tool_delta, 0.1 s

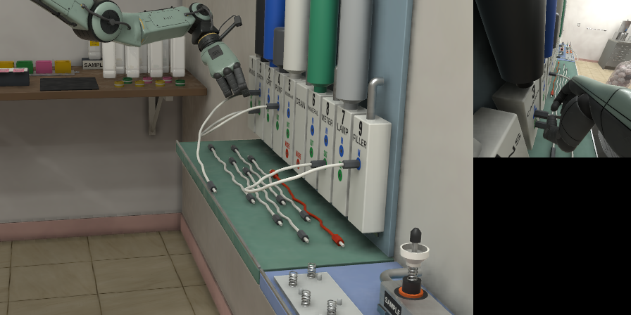R 34 394 2057, 48 87 4, 9 0 -100, 4, tips 22 39 128, 24 71 130, 8 53 84, -14 50 75. Camera 552, 0 26 96, 100 -2 0

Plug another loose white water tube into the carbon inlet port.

R500501500500500500503t501499501i499505500m501499505r500499505
